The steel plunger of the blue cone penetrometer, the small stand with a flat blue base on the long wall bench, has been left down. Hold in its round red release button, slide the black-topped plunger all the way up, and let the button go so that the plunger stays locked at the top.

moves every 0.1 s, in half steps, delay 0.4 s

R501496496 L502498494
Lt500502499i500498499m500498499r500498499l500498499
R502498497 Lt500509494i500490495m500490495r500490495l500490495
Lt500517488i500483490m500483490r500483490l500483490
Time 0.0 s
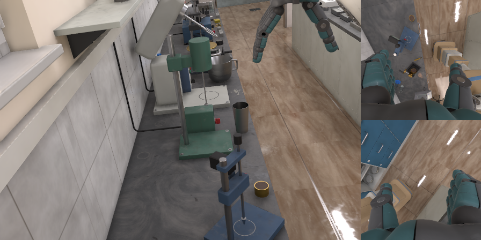C528 R781674503467590527583515553156t500404681i543593684m514593684r486593684l457593684e792645409 L565572475500600501598500480156t500597680i543407683m514407683r486407683l457407683e574529394

Lt500518488i500479487m500479487r500479487l500479487
Lt500521485i500481487m500481487r500481487l500481487
Lt500515488
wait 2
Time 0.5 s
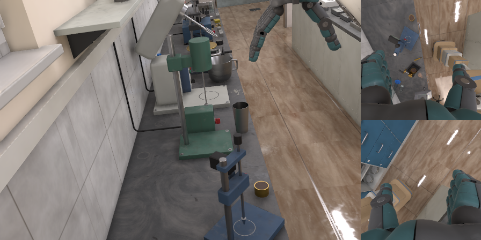C528 R781674503467590527583515553156t500404681i543593684m514593684r486593684l457593684e792645409 L565572475500600500598500480156t500606674i543394677m514394677r486394677l457394677e574529394

L504496495501500498500t500499500
L506498495504500488500t500489509i500506503m500506503r500506503l500506503
L509500494507500478500t500488510i500512508m500512508r500512508l500512508
L510502493506500468500t500488510i500512508m500512508r500512508l500512508
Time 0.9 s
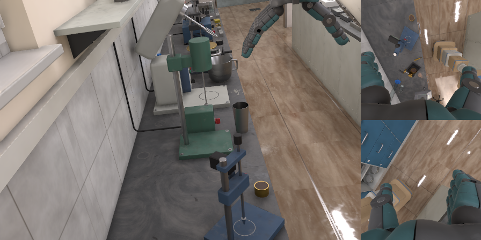C528 R781674503467590527583515553156t500404681i543593684m514593684r486593684l457593684e792645409 L565572475500600501598500480156t500621663i543380666m514380666r486380666l457380666e574529394

L510502493508500461500t500487509i500510507m500510507r500510507l500510507
L515502493509500457500t500487509i500509506m500509506r500509506l500509506
L516502495509502457500t500487508i500512507m500512507r500512507l500512507
L518502493507504456500t500487506i500514507m500514507r500514507l500514507
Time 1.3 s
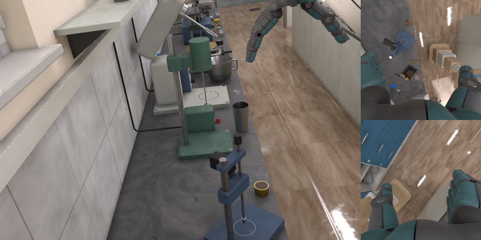C528 R782674503466590527583515553156t500404681i543593684m514593684r486593684l457593684e792645409 L567573475511599504597489480156t500614669i543387671m514387671r486387671l457387671e571531393

L518502493507504453500t500486504i500512505m500512505r500512505l500512505
L518502493507504453500t500489502i500510503m500510503r500510503l500510503
L516504492507506453500t500489500i500510501m500510501r500510501l500510501
L517504490506508455500t500489500i500513501m500513501r500513501l500513501
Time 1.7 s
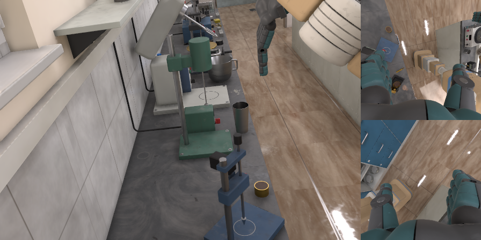C528 R781674503467590527583515553156t500404681i543593684m514593684r486593684l457593684e792645409 L569573475542590509589461477156t500601678i543400680m514400680r486400680l457400680e561541392

L519504491506508455500t500489500i500512500m500512500r500512500l500512500e472570514
L521504491506508455500t500489500i500511500m500511500r500511500l500511500
L520506490506510455500t500489500i500511500m500511500r500511500l500511500
L519506491505510456500t500490500i500510500m500510500r500510500l500510500
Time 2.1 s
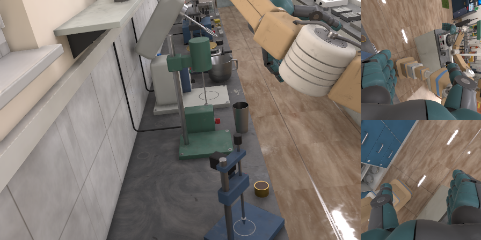C528 R781674503467590527583515553156t500404681i543593684m514593684r486593684l457593684e792645409 L573574476571570511569434471147t500587681i543414684m514414684r486414684l457414684e552555394

L519504491505510456500t500497500i500501500m500501500r500501500l500501500
L518502493503512455500i500500499m500500499r500500499l500500499
L516504495503512455500t500497500i500503500m500503500r500503500l500503500
L515504496505512456500t500494500i500503500m500503500r500503500l500503500
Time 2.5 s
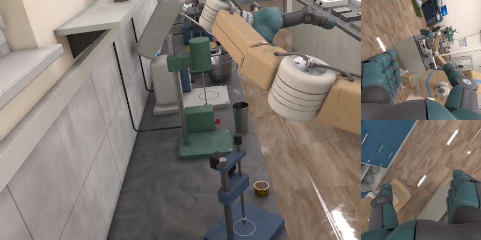C528 R781674503467590527583515553156t500404681i543593684m514593684r486593684l457593684e792645409 L576574477591542508542417464120t500575681i543429684m514429684r486429684l457429684e547568397

L515504496505514456500t500500499
L512504497503514455500t500499500i500501500m500501500r500501500l500501500
L511504498503514455500t500492500i500505500m500505500r500505500l500505500
L510504497503514455500t500499500i500501500m500501500r500501500l500501500
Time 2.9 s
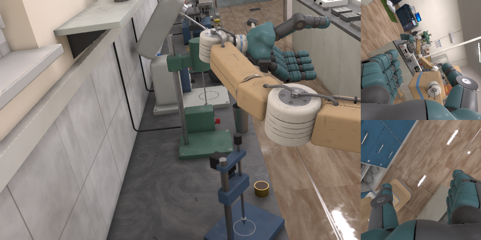C528 R781674503467590527583515553156t500404681i543593684m514593684r486593684l457593684e792645409 L578575477600510500509409459114t500572681i543432683m514432684r486432683l457432684e544584401

L508506496503514455500t500496500i500502500m500502500r500502500l500502500
L505508496502514457500t500502500i500499500m500499500r500499500l500499500
L504508498502514457500
L501510498502516457500
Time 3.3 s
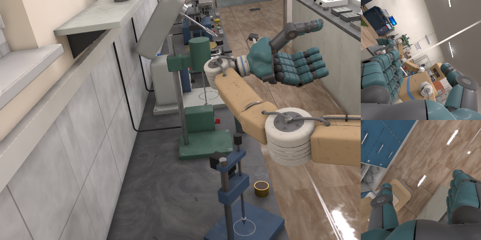C528 R781674503467590527583515553156t500404681i543593684m514593684r486593684l457593684e792645409 L580575478597477489474413458107t500568681i543435684m514435684r486435684l457435684e545601407

L500510497503516458500
L498514496502514457500
L498514496502514457500
L495518496502516457500
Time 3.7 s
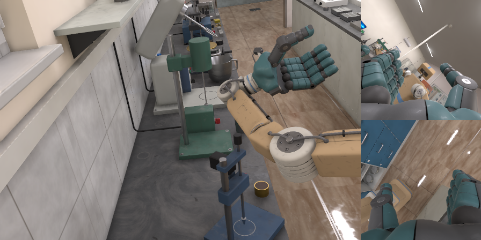C528 R781674503467590527583515553156t500404681i543593684m514593684r486593684l457593684e792645409 L580577478582447479443427462107t500568681i543435684m514435684r486435684l457435684e550617412

L494518498502516457500
L491522499502516457500
L490524500502516457500
L487526501500516456500
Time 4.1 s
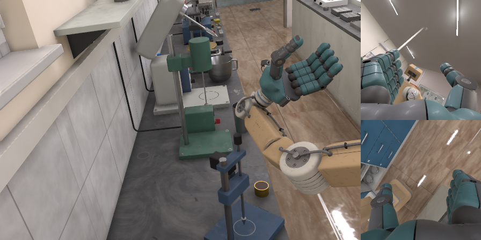C528 R781674503467590527583515553156t500404681i543593684m514593684r486593684l457593684e792645409 L578580479558424469419451469108t500568681i543435684m514435684r486435684l457435684e557630416

L487528501499514457500
L484532501499514457500
L483536503500514456500
L482540504500514456500
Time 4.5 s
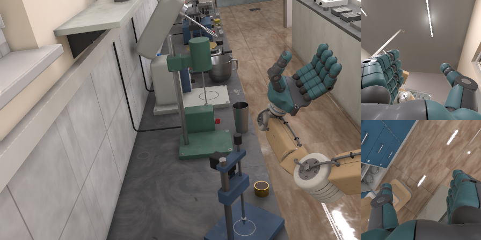C528 R781674503467590527583515553156t500404681i543593684m514593684r486593684l457593684e792645409 L575586480527411463404480479108t500568681i543435684m514435684r486435684l457435684e567643420

L482542504499514457500
L482544504499514457500
L481550506500514456500
L480554507500514456500
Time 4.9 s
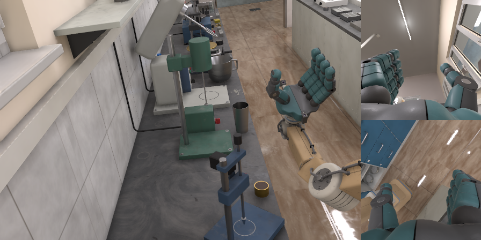C528 R781674503467590527583515553156t500404681i543593684m514593684r486593684l457593684e792645409 L570594481492408463401513490108t500568681i543435684m514435684r486435684l457435684e578652422

L480558507497514456500
L481562509497514456500
L480566510497514453500
L480568510497512453500
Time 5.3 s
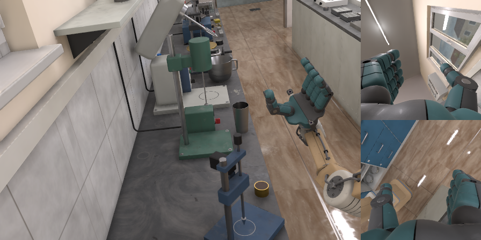C528 R781674503467590527583515553156t500404681i543593684m514593684r486593684l457593684e792645409 L565606483459416466410544500108t500568681i543435684m514435684r486435684l457435684e587659422

L480572510496512455500
L480574510497512456500
L481580513496512455500
L481580513496512455500
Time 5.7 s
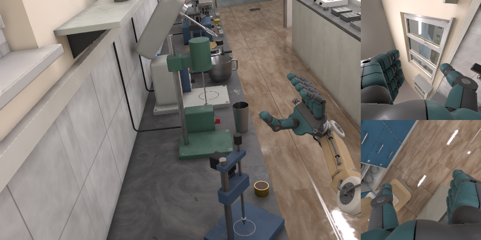C528 R781674503467590527583515553156t500404681i543593684m514593684r486593684l457593684e792645409 L560621487430434473430571507108t500568681i543434684m514434684r486434684l457434684e596665421

L482584511494512454500
L482582511493512455500
L482582511493510455500
L484574508495508459500
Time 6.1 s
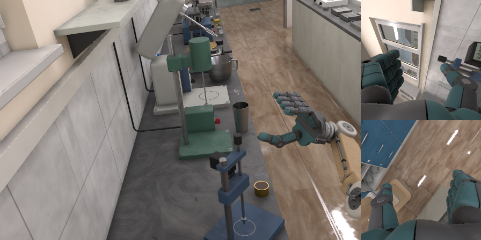C528 R782674503467590527583515553156t500404681i543593684m514593684r486593684l457593684e792645409 L555639490410460482458590510108t500569681i543434684m514434684r486434684l457434684e601668419

L485564507494508464500
L488552503494508471500
L490538503497506478500
L496520499498502486500
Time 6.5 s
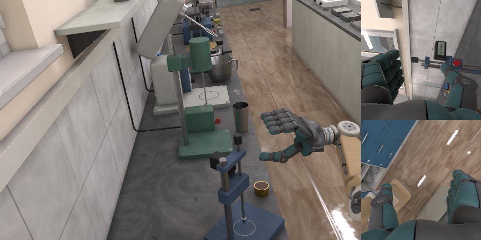C528 R782674503467590527583515553156t500404681i543593684m514593684r486593684l457593684e792645409 L551658494401491491490599507108t500569681i543434684m514434684r486434684l457434684e602670417

hold
hold
L501494498
L497494498t500501500i500499500m500499500r500499500l500499500
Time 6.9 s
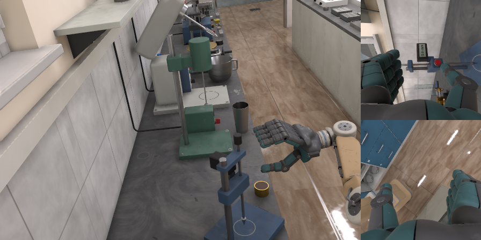C528 R782674503467590527583515553156t500404681i543593684m514593684r486593684l457593684e792645409 L548669495401510495510599504108t500569681i543434684m514434684r486434684l457434684e599669416

L482494497
L466492495502502501500
L455492494503502500500
L454494491
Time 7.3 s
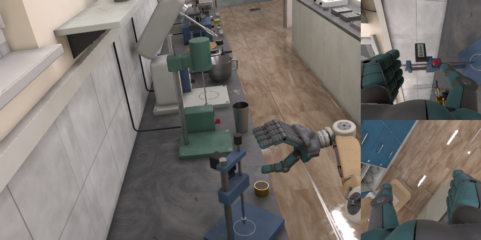C528 R782674503467590527583515553156t500404681i543593684m514593684r486593684l457593684e792645409 L548670495401511495511599503108t500569681i543434684m514434684r486434684l457434684e599669416

L458494489
L467494488503502500500
L475494490
L481494489
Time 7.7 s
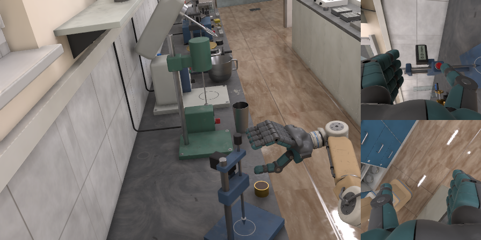C528 R781674503466590527583515553156t500404681i543593684m514593684r486593684l457593684e792645409 L541669495401512496511599504109t500569681i543434684m514434684r486434684l457434684e594668415

L487496491498500503500
L493496490495498504500
L492496487494498505500
L491496486494498505500
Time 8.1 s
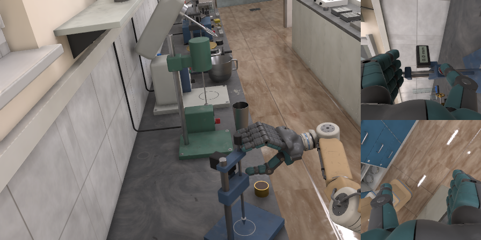C528 R781674503467590527583515553156t500404681i543593684m514593684r486593684l457593684e792645409 L534669493401512497512599505109t500569681i543434684m514434684r486434684l457434684e588666412

L489496485494498505500l500499500
L490496483494498505500
L490496483t500499500
hold
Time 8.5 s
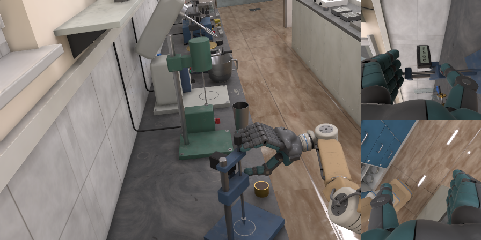C528 R782674503467590527583515553156t500404681i543593684m514593684r486593684l457593684e792645409 L533669493401510497510599504110t500570681i543434684m514434684r486434684l457434684e587666412

hold
L491498486491498506500l500498500
Lt500497500
Lr500499500l500499500
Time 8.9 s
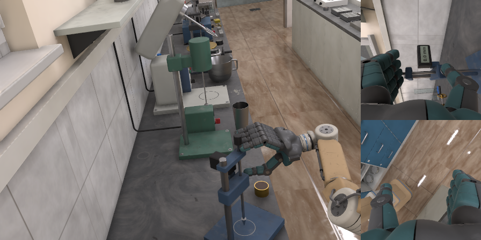C528 R782674503466590527583515553156t500404681i543593684m514593684r486593684l457593684e792646408 L532668493401510497510599504111t500571680i543434684m514434684r486434684l457434684e586666411

Lt500499501i500497500m500497500r500497500l500496500
L491494486t500499501
L491490486i500497500m500497500r500497500l500495500
L492490484t500502501i500495500m500495500r500495500l500493500
L492488484491496509500i500497500m500497500l500494500
L490486483t500504501i500494500m500494500r500492500l500493500
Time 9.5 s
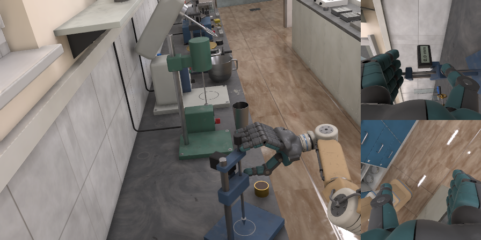C528 R782674503466590527583515553156t500404681i543593684m514593684r486593684l457593684e792646408 L532668493401510497510599504115t500573680i543432684m514432684r486432684l457432684e586666411

L492486484t500502501i500497500m500497500l500496500
L492488484490498507500t500505501i500493500m500493500r500489499l500493500
L492488484t500502501i500496500m500496500r500491499l500496500
L492488484490496507500t500505501i500493499m500493499r500487498l500493499
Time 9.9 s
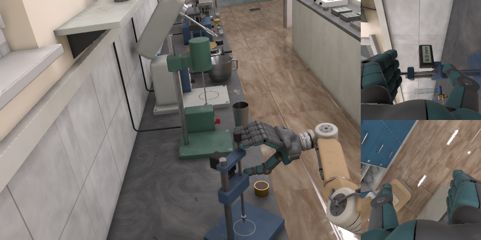C528 R782674503467590527583515553156t500404681i543593684m514593684r486593684l457593684e792646408 L532666493400509497509600504123t500578680i543428684m514428684r486428684l457428684e586665411

L492488484i500496499m500496499l500496499
L492490484t500506501i500493500m500493500r500487498l500493500
L492490484488498506500t500502501i500497500m500497500r500488498l500497500
L492490484t500506500i500494500m500494500r500489498l500494500
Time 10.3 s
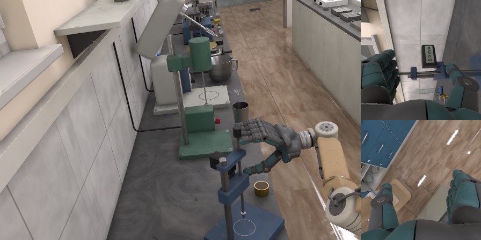C528 R782674503467590527583515553156t500404681i543593684m514593684r486593684l457593684e793646408 L532664493400508497508600504138t500585680i543421684m514421684r486421684l457421684e585665411

L492490487t500503500i500497500m500497500r500488497l500497500
L493490485490496507500t500502502i500497501m500497501r500485497l500497501
L493490485t500501501i500496501m500496501r500486497l500496501
Lt500502500i500496500m500496500r500487497l500496500
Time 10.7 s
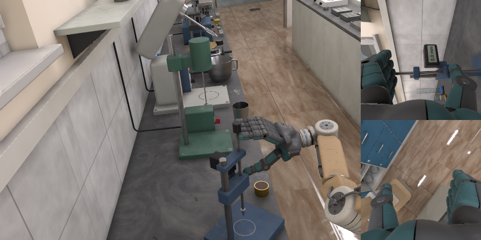C528 R782674503467590527583515553156t500404681i543593684m514593684r486593684l457593684e792646408 L532662492400507497507600503154t500593680i543413683m514413683r486413683l457413683e584664411

Lr500485495
L491488486t500502499r500485494
Lr500484493
L491490486t500504498i500495497m500495497r500482492l500495497
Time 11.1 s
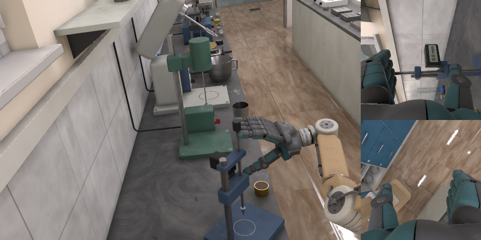C528 R782674503467590527583515553156t500404681i543593684m514593684r486593684l457593684e792646408 L532661492400507496507600503156t500595681i543410685m514410685r486410685l457410685e584664412

L493492490492498504500t500505498r500481491
L496496495494500501500t500506497i500494497m500494497r500479490l500494497
L500496497498500499500t500507496i500495497m500495497r500479489l500495497
L502496501501500498500r500480490
L502498501503500500500t500506497i500497498m500497498r500479489l500497498
R501498498 L505498504504500498500t500501500i500500499m500500499r500482491l500500499
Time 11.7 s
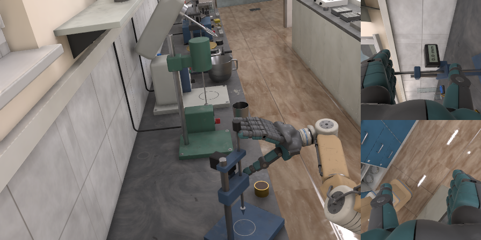C528 R781674503467590527583515553156t500404681i543593684m514593684r486593684l457593684e793646408 L532662492400508496508600503156t500596681i543409685m514409685r486409685l457409685e584664412

L511502505504500495500t500502499i500497498m500497498r500479488l500497498
L517504507502502497500t500497501i500501500m500501500r500483490l500501500
L526506509t500503498i500498498m500498498r500480487l500498498
L536508512500500500500t500499500i500504502m500504502r500490494l500504502
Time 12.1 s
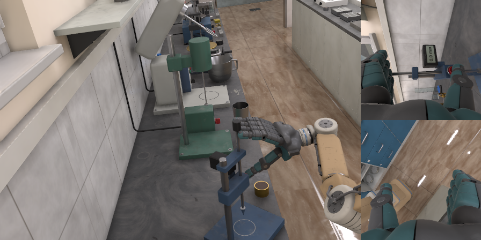C528 R781674503467590527583515553156t500404681i543593684m514593684r486593684l457593684e792646409 L532663493401510496510599506156t500602677i543402682m514403682r486402682l457403682e585664413

L547508514t500505497i500499499m500499499r500495497l500499499
R502496497 L553506516t500501499i500504502m500503502r500502501l500503502
L553504516t500506495i500497497m500497497r500497497l500497497
L550502517t500501499i500502500m500502500r500502500l500502500
